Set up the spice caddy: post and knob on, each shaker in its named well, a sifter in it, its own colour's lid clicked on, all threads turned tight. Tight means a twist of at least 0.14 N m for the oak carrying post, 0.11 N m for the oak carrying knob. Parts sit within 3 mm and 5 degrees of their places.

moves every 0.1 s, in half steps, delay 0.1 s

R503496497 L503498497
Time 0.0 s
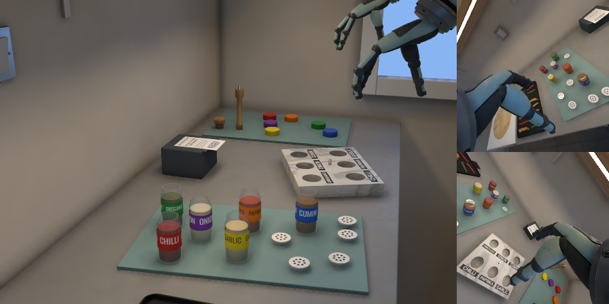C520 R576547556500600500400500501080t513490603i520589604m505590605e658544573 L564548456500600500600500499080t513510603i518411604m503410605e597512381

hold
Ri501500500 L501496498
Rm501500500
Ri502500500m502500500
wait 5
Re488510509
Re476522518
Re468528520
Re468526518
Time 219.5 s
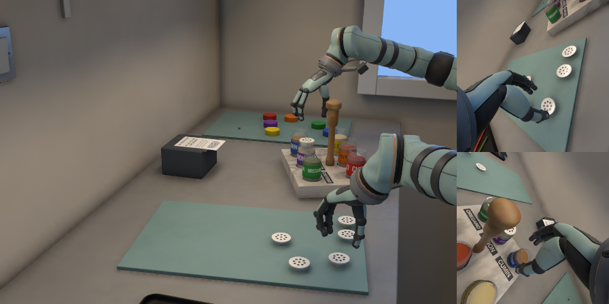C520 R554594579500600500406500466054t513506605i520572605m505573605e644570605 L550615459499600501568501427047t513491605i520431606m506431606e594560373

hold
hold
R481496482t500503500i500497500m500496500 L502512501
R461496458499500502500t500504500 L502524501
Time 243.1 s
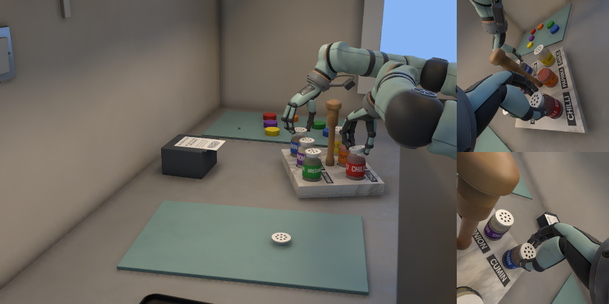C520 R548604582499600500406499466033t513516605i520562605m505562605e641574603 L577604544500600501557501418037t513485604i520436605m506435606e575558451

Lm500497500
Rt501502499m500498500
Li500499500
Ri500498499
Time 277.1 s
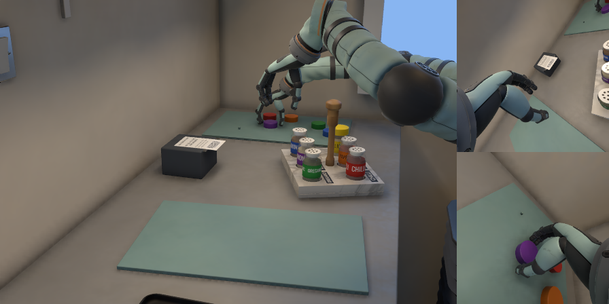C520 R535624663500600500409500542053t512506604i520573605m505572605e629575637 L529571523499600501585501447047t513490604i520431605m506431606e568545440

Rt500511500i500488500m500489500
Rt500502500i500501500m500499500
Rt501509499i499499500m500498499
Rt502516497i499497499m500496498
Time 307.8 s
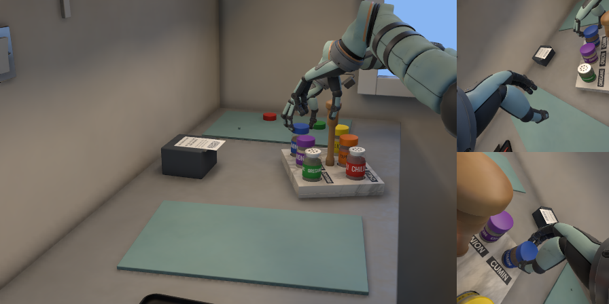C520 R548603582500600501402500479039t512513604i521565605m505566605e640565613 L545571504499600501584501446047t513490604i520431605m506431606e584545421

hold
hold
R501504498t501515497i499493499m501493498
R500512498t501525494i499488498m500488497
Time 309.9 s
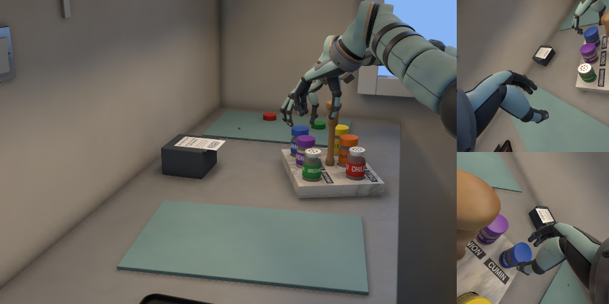C520 R548598583500600500401500486050t514508604i521570605m504571605e640563612 L545571504499600501584501446047t513490604i520431605m506431606e584545421

R520480573500532500500t499498500i499503500m501501500
R525490591500530500500
R527500598500526500500
R529510600500524500500e532502519
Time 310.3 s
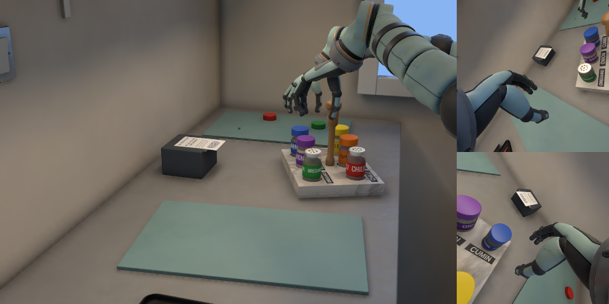C520 R552595600500600500400500508058t513504604i520575605m505575605e646560616 L545571504499600501584501446047t513490604i520431605m506431606e584545421

R531516597500524500500e531502517
R532520593502524500500
R534526593502524500500
R535534590500522500500
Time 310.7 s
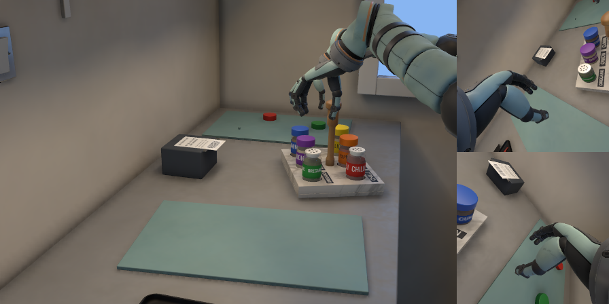C520 R558599619500600500403500524058t513504604i520575605m505575605e654561620 L545571504499600501584501446047t513490604i520431605m506431606e584545421

R536536588500520500500
R536538588502520500500
R536538586502522500500
R536538586500522502500
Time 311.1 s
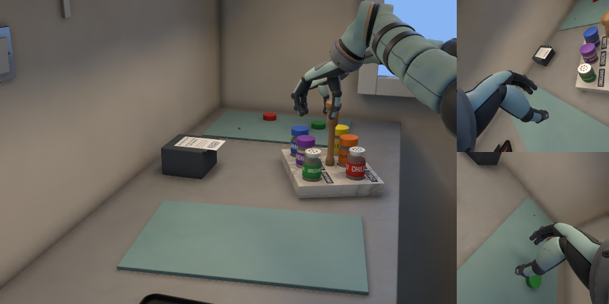C520 R565607640501600500408501539058t513504604i520575605m505575605e661564624 L545571504499600501584501446047t513490604i520431605m506431606e584545421

R535536580500520502500
R528528563502514500500
R521516542502510500500
R511506520
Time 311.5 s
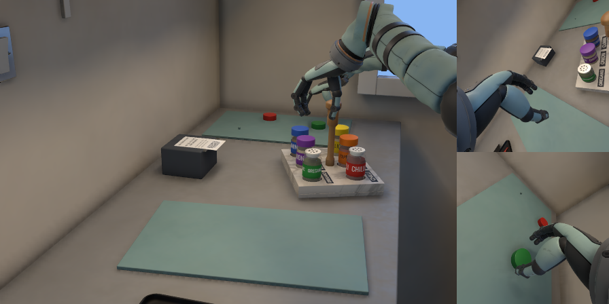C520 R572616657500600500414500552058t513504604i520575605m505575605e664568625 L545571504499600501584501446047t513490604i520431605m506431606e584545421

hold
R501496498
hold
R501498498
R501512496
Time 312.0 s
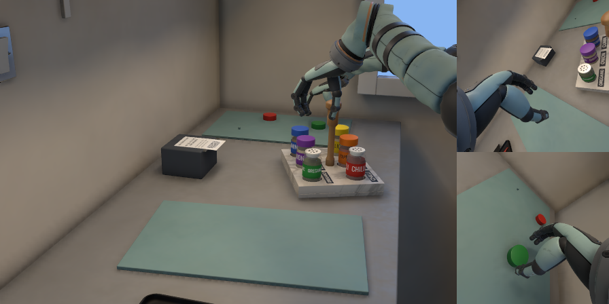C520 R573617660500600500416500554058t513504604i520575605m505575605e664569625 L545571504499600501584501446047t513490604i520431605m506431606e584545421

R500524494
R501528496e489510499
R501526496e489504497
R503514495e491504498
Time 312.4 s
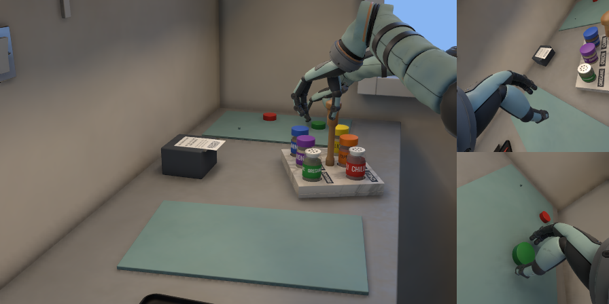C520 R573622660500600500416500554058t513504604i520575605m505575605e663570625 L545571504499600501584501446047t513490604i520431605m506431606e584545421

Re494508500
R503498497500502500500
hold
hold
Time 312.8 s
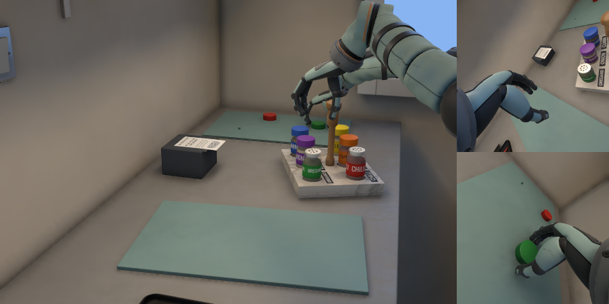C520 R573625660500600500416500554058t513504604i520575605m505575605e663571625 L545571504499600501584501446047t513490604i520431605m506431606e584545421

hold
R501494498
Rt500507500i500494500m500494500
Rt500512500i500488500m500489500
Rt500513500i500487500m500488500
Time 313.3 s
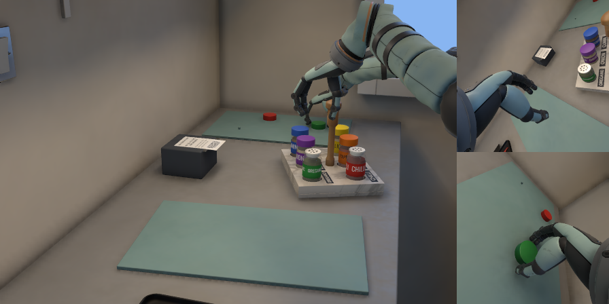C520 R573624660500600500416500554053t513507604i520572605m505572605e663570625 L545571504499600501584501446047t513490604i520431605m506431606e584545421

Rt500511500i500489500m500489500
Rt500503500i499500500m500501500
Rt501510498i499498499m500499499
Rt502517497i499496499m500497498
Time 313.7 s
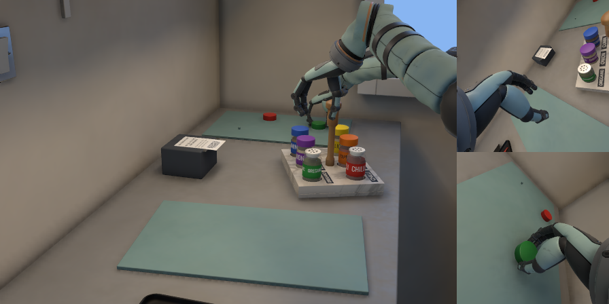C520 R573624660500600500416500554041t512512605i520565606m505566605e663570625 L545571504499600501584501446047t513490604i520431605m506431606e584545421

Rt501515497i499494499m500494498
Rt501515497i499490499m500491498
Ri499489499
R501486496
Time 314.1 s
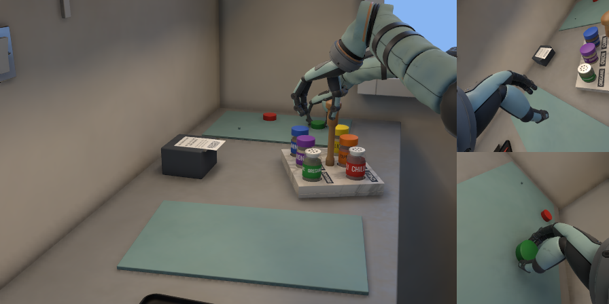C520 R573624660500600500416500554039t513515604i520566605m505566605e663570625 L545571504499600501584501446047t513490604i520431605m506431606e584545421

R500466494i499490499
R495448481
R488436460500502500500
R480434437500504500500
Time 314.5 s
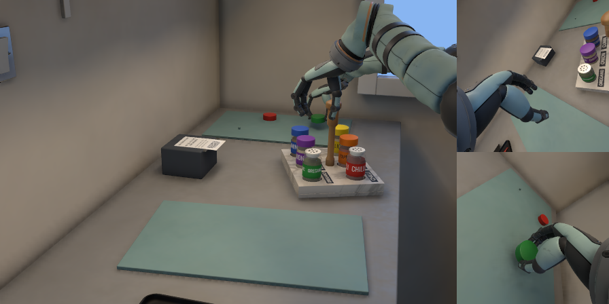C520 R572617657500600500416500555038t513514604i520565606m505565605e664568625 L545571504499600501584501446047t513490604i520431605m506431606e584545421

R472442420500504500500
R467450411500504500500
R466456407
R468460405500502500500e460480481
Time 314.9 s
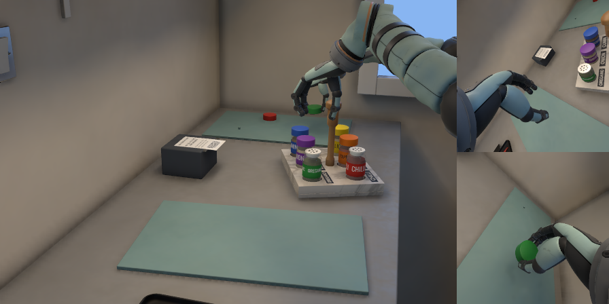C520 R565605640500600500418500557038t513514604i520565606m505565605e661563623 L545571504499600501584501446047t513490604i520431605m506431606e584545421

R467462403500504500500e455476476
R467464403
R465468403500502500500
R465470403500504500500
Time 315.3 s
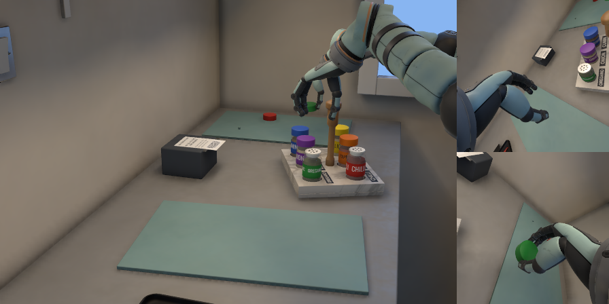C520 R558598619500600501419500559038t513514604i520565606m505565605e652558619 L545571504499600501584501446047t513490604i520431605m506431606e584546421

R467470401
R469472401498502500500
R471474402498504500500
R471476402500504500500
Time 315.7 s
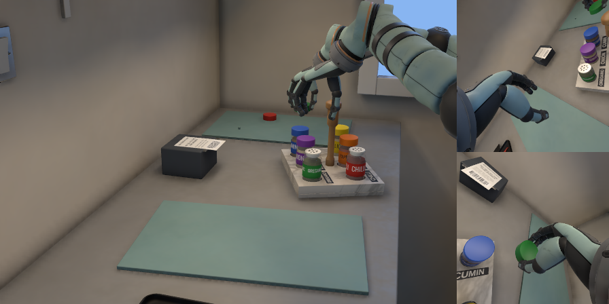C520 R550593598500600500421500561038t513514604i520565606m505565605e641555611 L545571504499600501584501446047t513490604i520431605m506431606e584546421

R471480400
R476486397500502500500
R484496397500504500500
R497506398e463488443
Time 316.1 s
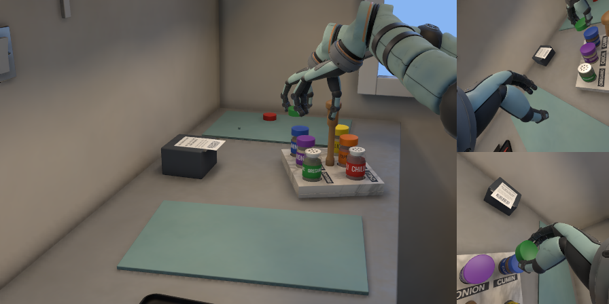C520 R545590578501600501422500563038t513514604i520565606m505565605e630551599 L545571504499600501584501446047t513490604i520431605m506431606e584546421

R507514397
R516522401498502500500
R524530405
R525530419
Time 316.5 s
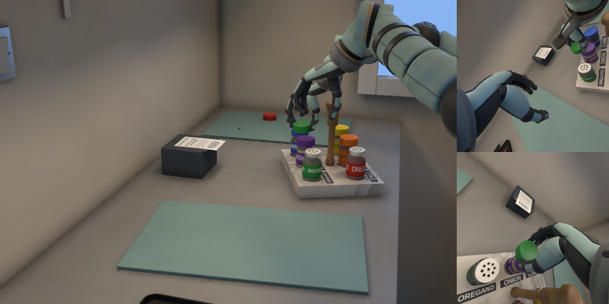C520 R545593556501600500423500564038t513514604i520565606m505565605e623549587 L545571504499600501584501446047t513490604i520431605m506431606e584545421

R522524441500500500500
R518514465
R509504487
hold
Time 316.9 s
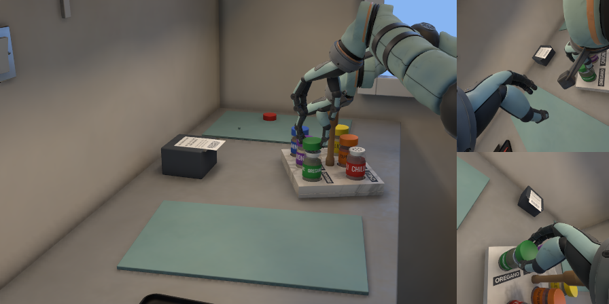C520 R550599542501600501424500565038t513514604i520565606m505565605e620548581 L545571504499600501584501446047t513490604i520431605m506431606e584545421

R502498501
hold
R500498502494500493500
R497502505485500481500
R498506507480500478500
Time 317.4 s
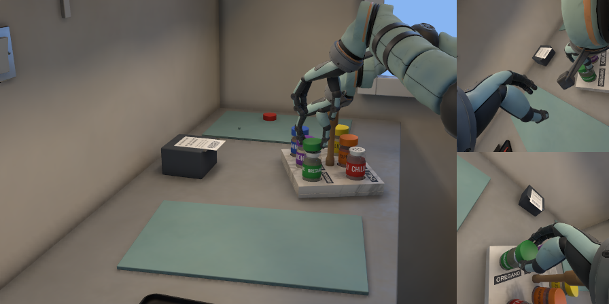C520 R549599542503600499424503565038t513514604i520565606m505565605e620549581 L545571504499600501584501446047t513490604i520431605m506431606e584545421

R499506504483500484500
R502506501
R507504496503500503500
R511502495512500514500
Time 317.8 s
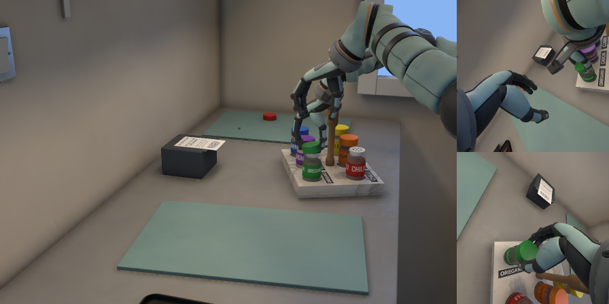C520 R549601542515598488425519563038t513514604i520565606m505565605e619552581 L545571504499600501584501446047t513490604i520431605m506431606e584545421

R511502493520500524500
R507502496518500522500
R506500499509500510500
hold
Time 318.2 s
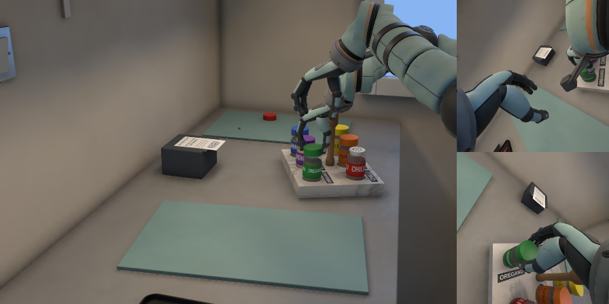C520 R550603542502600499424502565038t513514604i520565606m505565605e619550581 L545571504499600501584501446047t513490604i520431605m506431606e584545421

R502498500
hold
hold
R502504501t502527493i498486497m500488497
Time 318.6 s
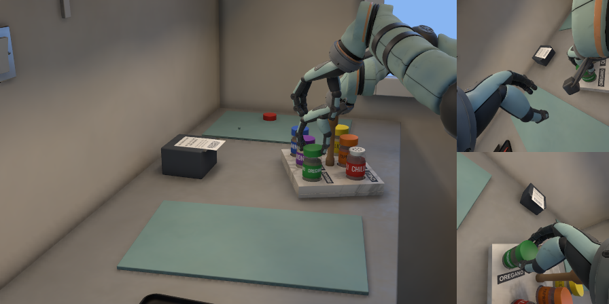C520 R550603542501600500424500565038t513514604i520565606m505565605e619550581 L545571504499600501584501446047t513490604i520431605m506431606e584545421

R502510501t504539485i497479494m500481494
R502514501t504541484i497478494m500480494
R502518501t504541483i498477493m499480493
R502522501i498478494
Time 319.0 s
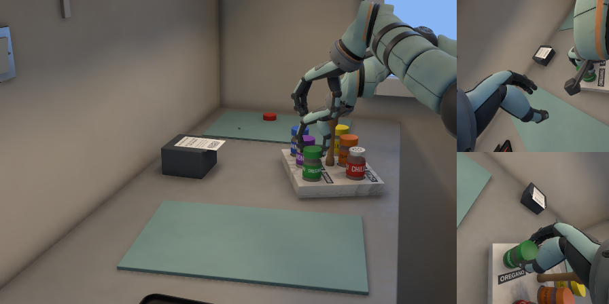C520 R550604542500600500424500565037t512514604i520564605m505564605e619551581 L545571504499600501584501446047t513490604i520431605m506431606e584545421

R500526502t505541482m499480493
hold
hold
hold
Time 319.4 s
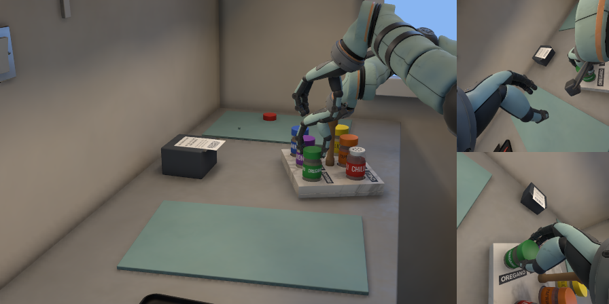C520 R550605542500600500424499565036t512515604i521564605m504564604e619552581 L545571503499600501584501446047t513490604i520431605m506431606e584546421

R502510501500502498500t504532490i498483497m501485496
R502500501t501512498i499494499m500495499
R502500501t500499500i500501500m500500501
R502498501t500499500m500501500
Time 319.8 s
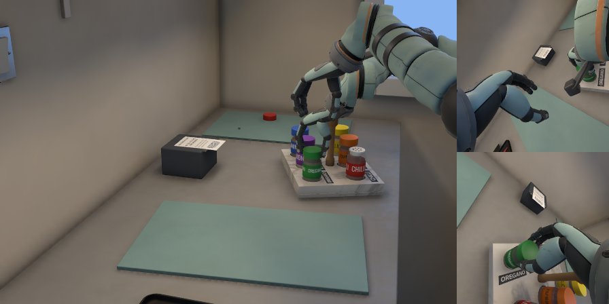C520 R550605542500600500424500565038t511514604i521564605m504565604e619551581 L544571504499600501584501446047t513490604i520431605m506431606e584546421

R504482501t500499500i500502500m500502500
R503464503500504500500t500499500i500503500m500502500
R502454510500514500500t501495500i500506500m500506500
R501456520500522500500t501490500i499510500m501511500
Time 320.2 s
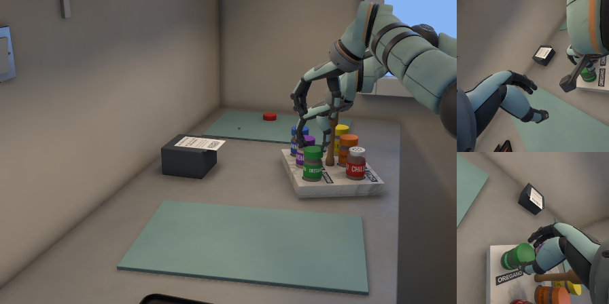C520 R550600542501600500426500567043t511511604i521567605m504567605e619549580 L545571504499600501584501446047t513490604i520431605m506431606e584545421

R496462542500530500500t501492500i499507500m501508500
R492466566500536500500t501496500m501504500
R488474585500536500500m501499500
R488482600500534500500
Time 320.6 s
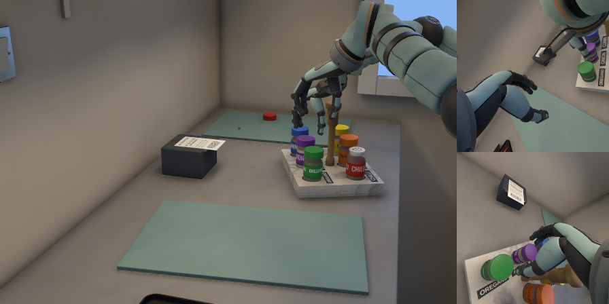C520 R548593553501600500444501583059t512504604i520575605m505576605e621544579 L545571504499600501584501446047t513490604i520431605m506431606e584545421

R495488604502532501500
R506494606502530501500
R520496604500530500500
R530498602500528500500
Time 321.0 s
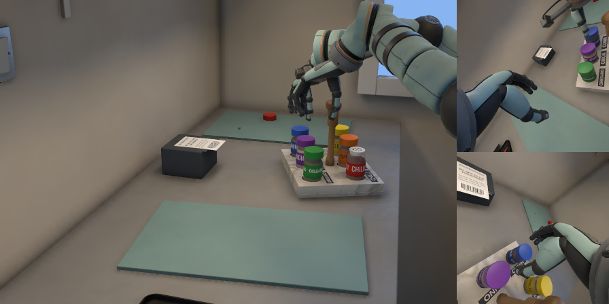C520 R547591573501600500463500593058t513504604i520575605m505574605e623544585 L545571504499600501584501446047t513490604i520431605m506431606e584545421

R537500600502526500500
R543502596502526500500
R548504593500526500500
R554504592500524500500
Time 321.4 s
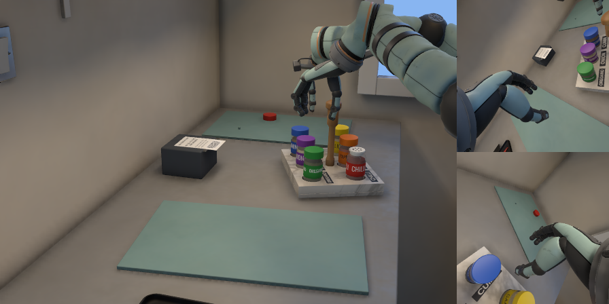C520 R555592598501600500485501599058t513504604i520575605m505574605e630544595 L545571504499600501584501446047t513490604i520431605m506431606e584545421

R557504589502522500500
R559506588502522500500
R559506588500522500500
R559506586500524500500
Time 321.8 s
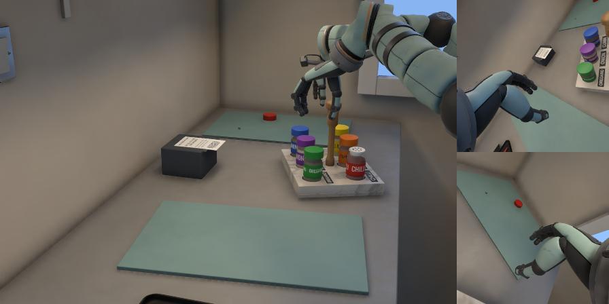C520 R567594618500600500503500600058t513504604i520575605m505574605e640544605 L545571504499600501584501446047t513490604i520431605m506431606e584545421

R559504586500524500500
R559504586500524500500
R559504586502524500500
R559504586501524498500
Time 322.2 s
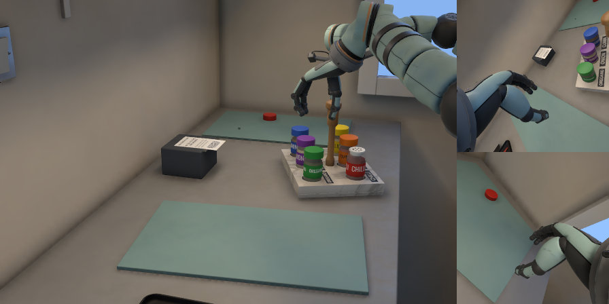C520 R580595638500600499521501598058t513504604i520575605m505574605e650546613 L545571504499600501584501446047t513490604i520431605m506431606e584545421

R556502585501524498500
R553500581502524500500
R543500564500520500500
R529498542500514500500
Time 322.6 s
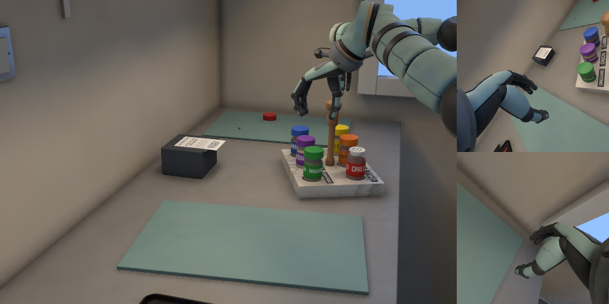C520 R590596655501600499537500593058t513504604i520575605m505574605e656549617 L545571504499600501584501446047t513490604i520431605m506431606e584545421

R516498521502508500500
hold
hold
hold
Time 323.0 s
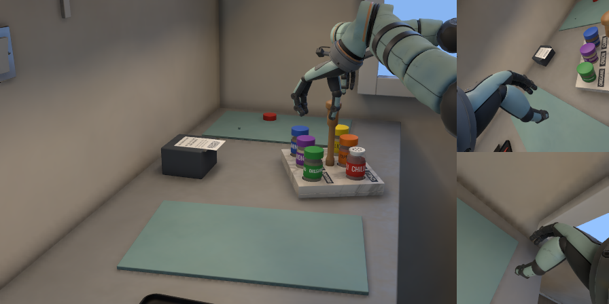C520 R594597661501600499543500590058t513504604i520575605m505574605e656550618 L545571504499600501584501446047t513490604i520431605m506431606e584545421

hold
hold
R501496496
R500494494
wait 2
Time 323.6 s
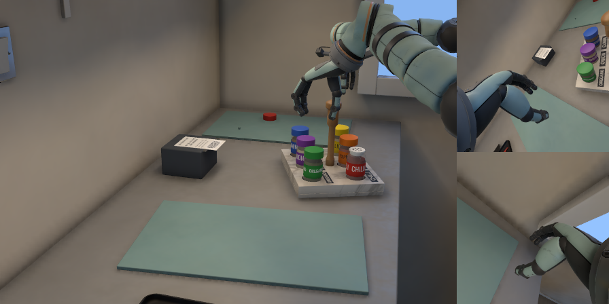C520 R594597661501600499543500590058t513504604i520575605m505574605e656550618 L545571504499600501584501446047t513490604i520431605m506431606e584545421

hold
B500498504
B500491514
B500482528
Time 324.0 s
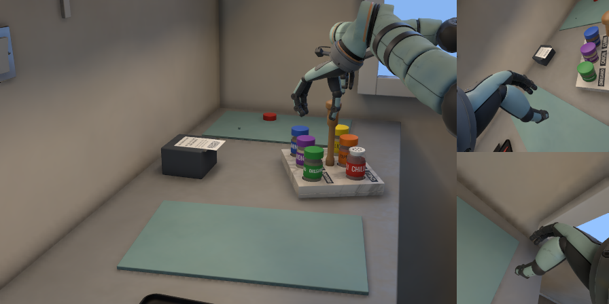C520 R592596660501600500542500591058t513504604i520575605m505574605e656550618 L545571503499600501585501447047t513490604i520431605m506431606e585545421

B500473542
B500465554
B501459563
B501455569
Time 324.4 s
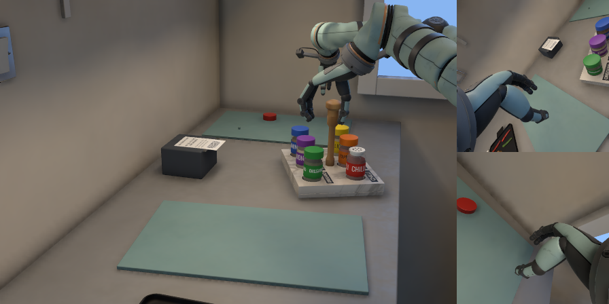C520 R573596657501600500529500596058t513504604i520575605m505574605e643550623 L548571495499600501591501460047t513490604i520431605m506431606e597545419

B501453571
B501454570
B502457566
B501462559
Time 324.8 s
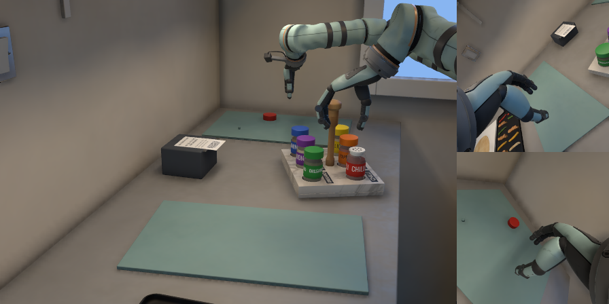C520 R544597648501600500508500600058t513504604i520575605m505574605e621550629 L555571484499600500598501480047t513490604i520431605m506431606e618545419

B501469548
B500477536
B500486522
hold
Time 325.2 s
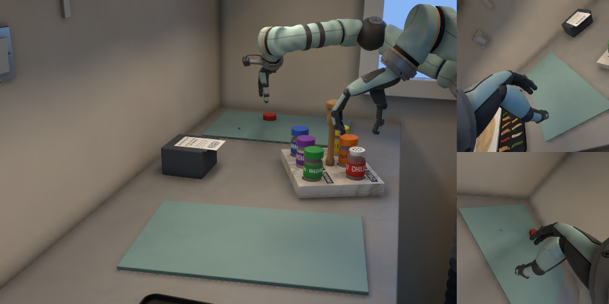C520 R527597638501600500495500600058t513504604i520575605m505574605e604550630 L559571477499600500600501494047t513490604i520431605m506431606e633546422

hold
hold
hold
hold
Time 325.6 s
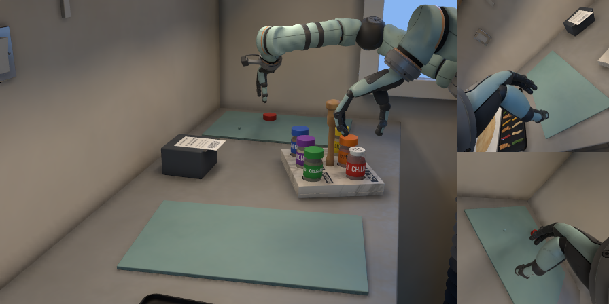C520 R527596637501600500494500600058t513504604i520575605m505574605e602549630 L560571476499600500600501494047t513490604i520431605m506431606e635545423

hold
hold
hold
R509504518
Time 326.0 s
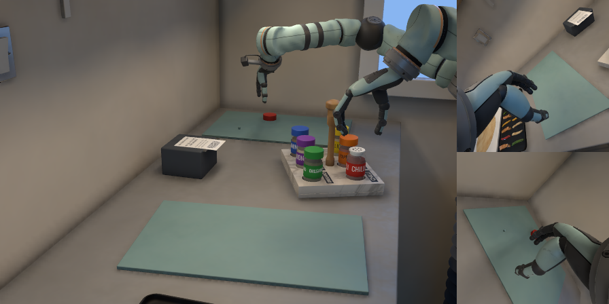C520 R527597638501600500494500600058t513504604i520575605m505574605e602550630 L560571477499600500600501494047t513490604i520431605m506431606e635545423

R513514542
R516522564
R519528578
R521530583
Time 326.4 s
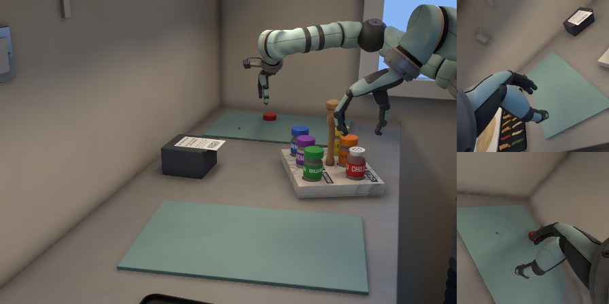C520 R529600646501600500494500600058t513504604i520575605m505574605e605552635 L560571477499600500600501494047t513490604i520431605m506431606e635545423

R521530583
R521530583
R521532583
R520532581
